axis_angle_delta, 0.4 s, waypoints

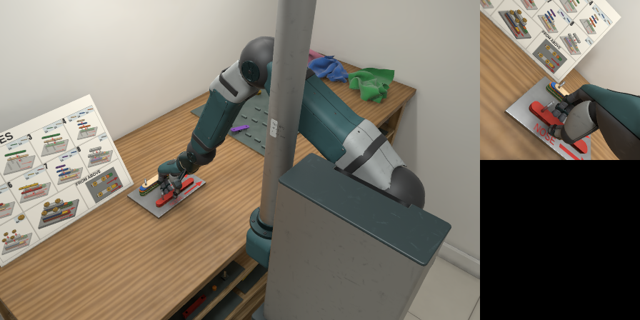R 20 591 29, -2 0 -100, -2 100 0, 15, tips 15 32 124, 24 61 125, 6 62 125. Base. Camera -554 -150 924, 59 49 -64, 66 -75 3

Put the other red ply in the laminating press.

position: 0.0 0.0 0.0; rotation: -0.18 -0.80 -0.58 0.1; gripper: 2.0; thumb: 0.0 -0.4 0.0; index: 0.0 0.3 0.0; middle: 0.0 0.3 0.0
base: 0.0 0.0 0.0
